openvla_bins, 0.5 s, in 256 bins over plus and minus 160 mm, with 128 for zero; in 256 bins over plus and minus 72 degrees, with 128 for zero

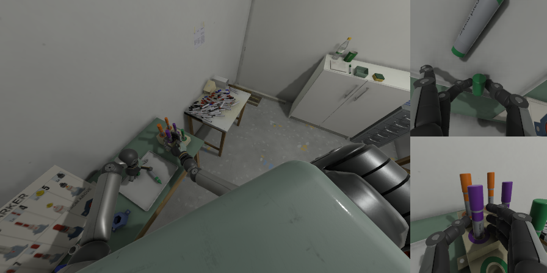R -219 7 859, -59 -65 47, 80 -49 33, 29, tips 0 -25 145, 23 22 146, 0 22 147, -23 22 147. L -396 212 794, -25 52 81, -16 81 -57, 18, tips 0 19 144, 23 -88 141, 0 -16 146, -23 -92 138. Base. Camera 805, 0 -57 -82

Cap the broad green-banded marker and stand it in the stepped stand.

139 137 111 128 128 128 60 128 128 128 128 128 128 128 128 128 128 128 128 160 80 86 151 97 74 6 128 125 126 128 128 128 128 133 125 128 131 130 128 128 128
